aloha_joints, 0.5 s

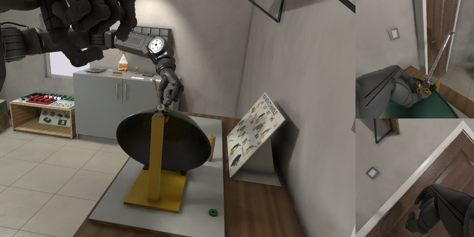R joints 84 63 -56 113 42 -65 50, 602 -278 510, 64 0 -77, 77 0 64, 11, tips 14 23 91, 14 56 92, 5 36 62, -8 34 55, -17 33 50. L joints 103 60 -105 88 128 -48 1, 567 217 315, -22 -48 -85, -91 41 0, 1, tips 12 -30 104, 14 -49 105, 5 -37 57, -8 -35 50, -18 -34 46. Torso joints 785. Base. Camera 701 -532 538, -11 94 -33, 99 15 8
[1.790, 1.039, -1.833, 1.542, 2.230, -0.834, 0.018, 0.01, 0.012, -0.030, 0.104, 0.014, -0.049, 0.105, 0.005, -0.037, 0.057, -0.008, -0.035, 0.050, -0.018, -0.034, 0.046, 1.469, 1.105, -0.971, 1.980, 0.731, -1.131, 0.877, 0.13, 0.014, 0.023, 0.091, 0.014, 0.056, 0.092, 0.005, 0.036, 0.062, -0.008, 0.034, 0.055, -0.017, 0.033, 0.050, 0.785, 0.000, 0.000, 0.000]

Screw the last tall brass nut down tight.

[1.811, 1.053, -1.854, 1.575, 2.194, -0.800, 0.087, 0.04, 0.012, -0.028, 0.104, 0.014, -0.050, 0.106, 0.005, -0.037, 0.056, -0.008, -0.035, 0.050, -0.018, -0.034, 0.046, 1.468, 1.104, -0.971, 1.979, 0.731, -1.130, 0.877, 0.13, 0.014, 0.023, 0.091, 0.015, 0.055, 0.092, 0.005, 0.036, 0.062, -0.008, 0.034, 0.055, -0.018, 0.033, 0.050, 0.785, 0.000, 0.000, 0.000]
